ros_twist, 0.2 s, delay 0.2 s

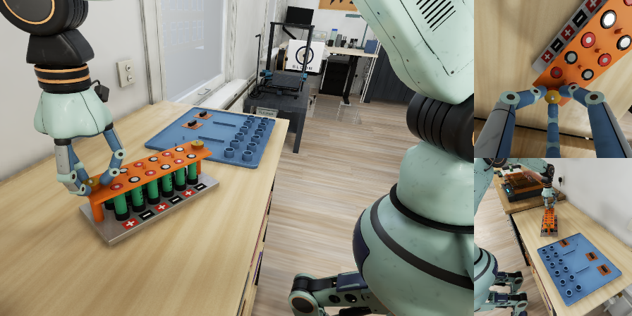R 499 252 97, 0 0 -100, -99 16 0, 24, tips 0 -20 147, 17 10 146, -17 10 146. Base. Camera 168 508 353, 28 -83 -49, -93 -35 6

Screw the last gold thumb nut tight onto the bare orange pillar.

twist: {linear: {x: -0.003, y: 0.000, z: -0.004}, angular: {x: 0.00, y: 0.00, z: -1.64}}
gripper: {position: 0.007}
thumb: {thumb_x: 0.000, thumb_y: 0.000, thumb_z: 0.000}
index: {index_x: 0.000, index_y: 0.000, index_z: 0.000}
middle: {middle_x: 0.000, middle_y: 0.000, middle_z: 0.000}
cmd_vel: {linear: {x: 0.000, y: 0.000}, angular: {z: 0.00}}
